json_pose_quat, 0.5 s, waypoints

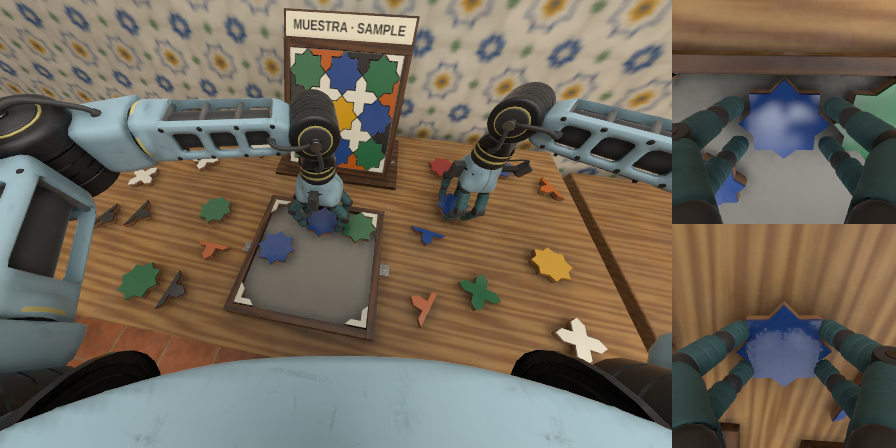R 442 -275 26, 0 1 -100, -100 4 0, 50, tips 19 -33 131, 19 33 131, -19 33 131, -19 -33 131. L 397 29 36, 0 0 -100, -18 -98 0, 60, tips 19 38 131, 19 -38 131, -19 -38 131, -19 38 131. Base. Head 0 57. Camera 124 -1 440, 54 0 -84, 0 -100 0
{"right": {"position": [0.442, -0.275, 0.026], "rotation": [0.001, -0.693, 0.721, 0.002], "gripper": 0.050, "thumb": [0.019, -0.033, 0.131], "index": [0.019, 0.033, 0.131], "middle": [-0.019, 0.033, 0.131], "ring": [-0.019, -0.033, 0.131]}, "left": {"position": [0.397, 0.029, 0.036], "rotation": [0.002, -0.996, 0.091, -0.001], "gripper": 0.060, "thumb": [0.019, 0.038, 0.131], "index": [0.019, -0.038, 0.131], "middle": [-0.019, -0.038, 0.131], "ring": [-0.019, 0.038, 0.131]}, "base": [0.000, 0.000, 0.000], "head": [-0.001, 1.000]}

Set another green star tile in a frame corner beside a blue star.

{"right": {"position": [0.402, -0.207, 0.068], "gripper": 0.035, "thumb": [0.019, -0.025, 0.129], "index": [0.019, 0.019, 0.128], "middle": [-0.019, 0.019, 0.128], "ring": [-0.019, -0.020, 0.128]}, "left": {"position": [0.410, 0.108, 0.067], "rotation": [0.002, -1.000, -0.031, -0.002], "gripper": 0.062, "thumb": [0.019, 0.039, 0.131], "index": [0.019, -0.040, 0.131], "middle": [-0.019, -0.040, 0.131], "ring": [-0.019, 0.040, 0.131]}, "head": [-0.004, 1.000]}
